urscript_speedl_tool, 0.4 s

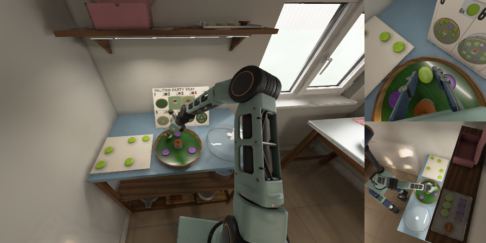R -93 622 571, -44 87 24, 49 1 87, 48. Camera 673, 0 66 75, 100 0 0

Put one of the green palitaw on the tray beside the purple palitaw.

speedl(in_tool([-0.022, 0.003, 0.036, 0.00, 0.00, 0.00]), a=5)
rq_move(168)
